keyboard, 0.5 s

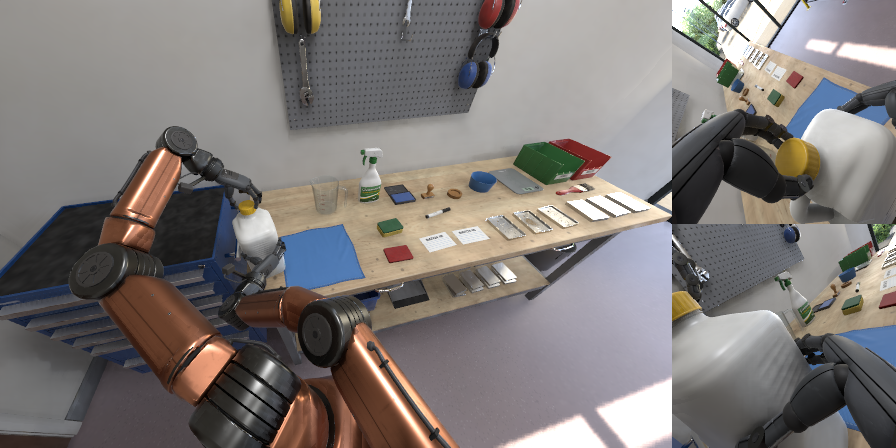R -235 552 456, -48 14 87, 88 0 48, 81, tips 13 -20 98, 18 97 99, 3 98 100, -10 97 99. L -266 425 510, 0 100 0, -98 0 -19, 41, tips 13 -13 104, 20 -66 105, 6 -67 105, -8 -35 47. Camera 698, 0 70 71, 100 0 0

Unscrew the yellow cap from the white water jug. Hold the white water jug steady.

L> d1 q53 l1 x14 ring 0 -1 -1
